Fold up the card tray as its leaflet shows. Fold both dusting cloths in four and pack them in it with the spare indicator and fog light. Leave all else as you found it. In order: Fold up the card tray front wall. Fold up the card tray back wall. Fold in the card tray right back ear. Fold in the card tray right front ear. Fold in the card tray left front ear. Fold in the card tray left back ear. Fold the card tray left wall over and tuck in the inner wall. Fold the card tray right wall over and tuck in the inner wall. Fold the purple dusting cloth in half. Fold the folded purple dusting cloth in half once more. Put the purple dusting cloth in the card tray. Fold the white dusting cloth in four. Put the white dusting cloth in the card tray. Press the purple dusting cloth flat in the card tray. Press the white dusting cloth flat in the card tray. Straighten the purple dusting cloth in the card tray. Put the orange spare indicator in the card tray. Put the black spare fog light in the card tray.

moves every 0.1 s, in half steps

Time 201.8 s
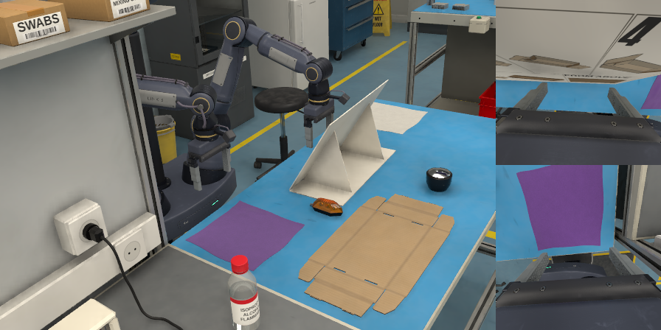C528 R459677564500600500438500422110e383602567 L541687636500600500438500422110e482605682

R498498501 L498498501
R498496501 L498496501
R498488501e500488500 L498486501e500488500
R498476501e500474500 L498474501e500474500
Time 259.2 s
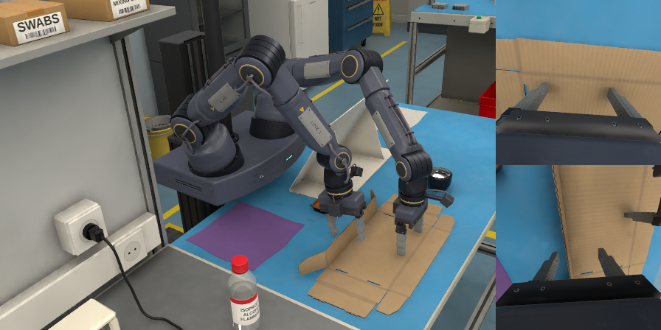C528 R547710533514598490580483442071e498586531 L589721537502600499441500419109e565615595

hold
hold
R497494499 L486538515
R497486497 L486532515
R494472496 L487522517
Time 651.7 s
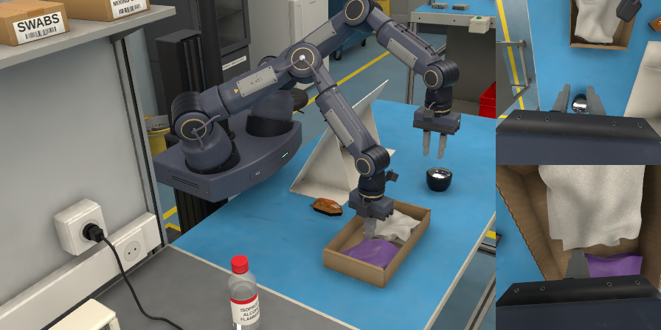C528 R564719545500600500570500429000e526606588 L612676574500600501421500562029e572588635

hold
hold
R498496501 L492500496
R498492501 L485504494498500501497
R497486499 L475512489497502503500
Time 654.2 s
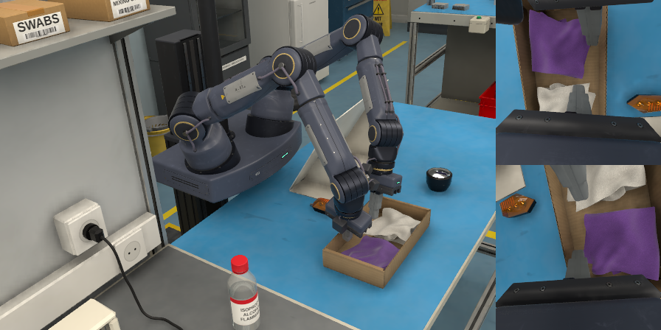C528 R546711533505592539570525433000e516598555 L565705545486597481428503569000e569598618

R483508489 L472520474
R489506491 L479514482
R492502496 L486508490
R496500499
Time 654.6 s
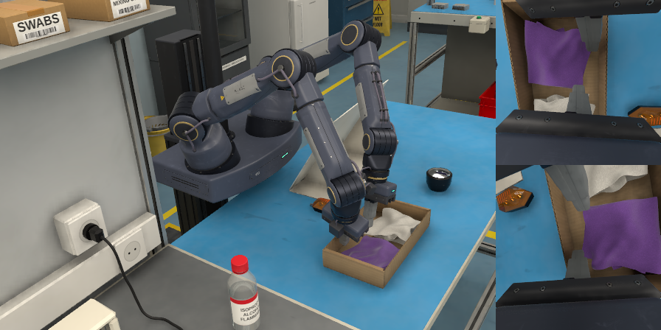C528 R544712531505592539570525433000e516599554 L561708542486597481428503569000e567601613

hold
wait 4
R501500504 L498500501
hold
hold
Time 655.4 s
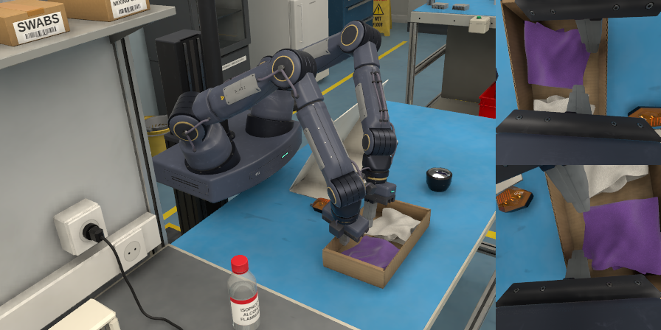C528 R544712531505592539570525433000e516599554 L561709542486597481428503569000e567601613

R498498501
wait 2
R499500503 L498500501
R499502503 L497504499
R499506504 L496508499
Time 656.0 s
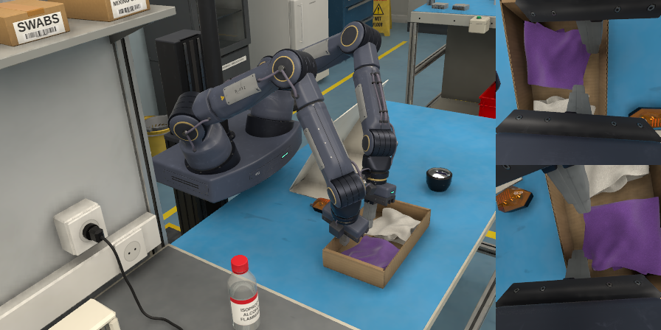C528 R544712531505592539570525433000e516599554 L561709541486597481428503569000e567601613

R499508504 L496510499
R500510506 L495512498
R500510506 L494514496
R501510504 L494514496
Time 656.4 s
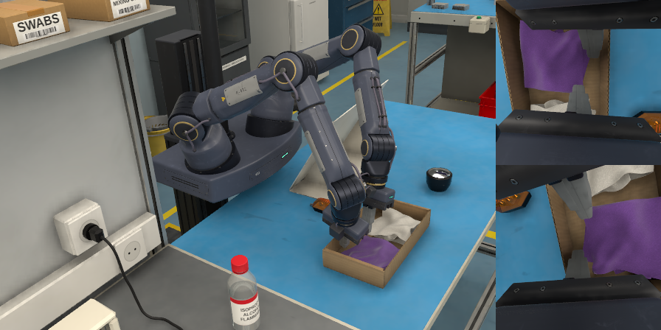C528 R545715532504592539570525433000e517600554 L560712541486597481428503569000e566603611

R499510503 L495512498
R499510503 L495510498
R499508503 L497508499
L497506499
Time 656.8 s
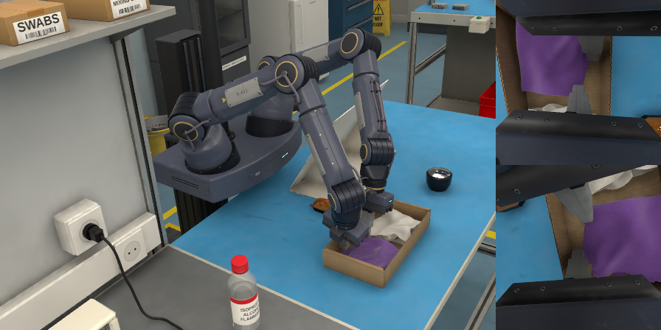C528 R545717532505592539570525433000e518602553 L560715540486597481428503569000e566605610

R499500503
hold
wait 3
R498500501
R498502501
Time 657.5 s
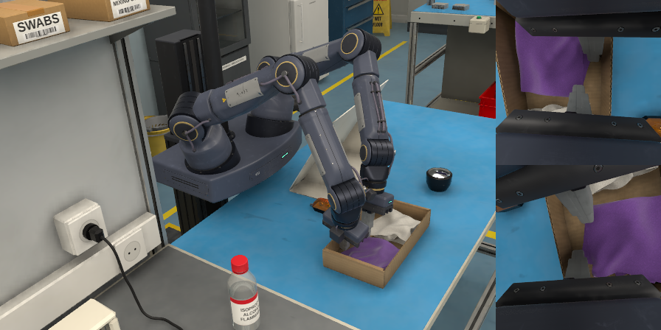C528 R545717533505592539570525433000e518602553 L560715540486597481428503569000e566605609

R500504500
R501504502
R499502503
R499502503
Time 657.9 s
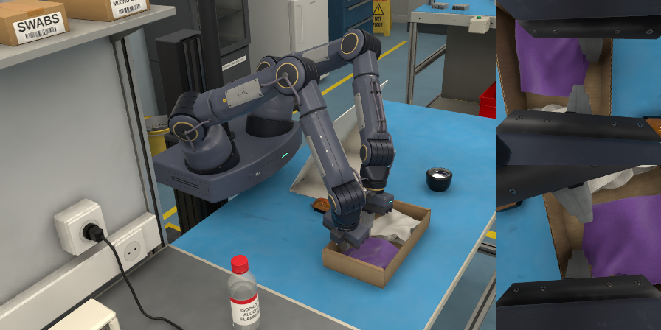C528 R545718533505592539570525433000e518603553 L560715540486597481428503569000e566605609

R498504501
R498504501
R499504503
R499502503
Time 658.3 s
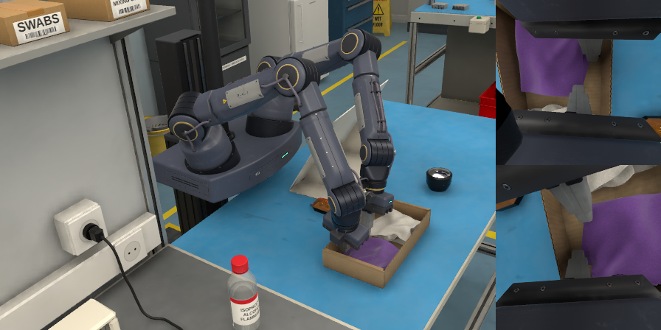C528 R545719532505592539570525433000e518604553 L560715540486597481428503569000e566605609

R499502503
R499498503
hold
hold
R498500501
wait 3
R499502503
hold
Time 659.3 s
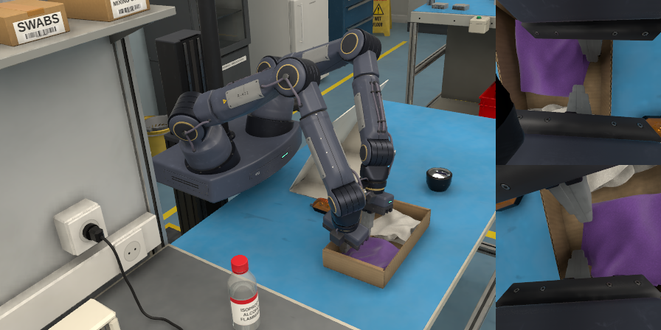C528 R545719532505592539570525433000e518604553 L560715540486597481428503569000e566605609

hold
hold
R498502501
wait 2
R499504503
L498500501
L497502499
R498502501 L497506499
L497506499
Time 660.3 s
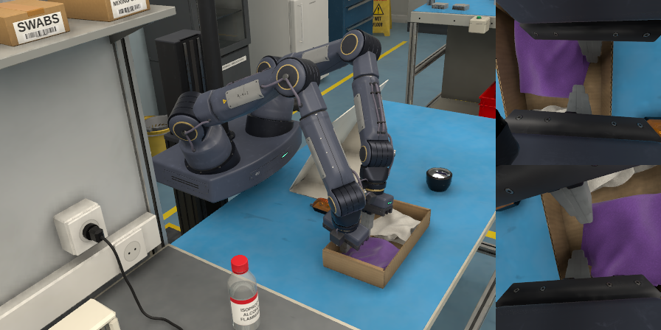C528 R545719532505592539570525433000e518604553 L559716539486597481428503569000e566606609

L497506499
L497506499
L500508500
L501508504
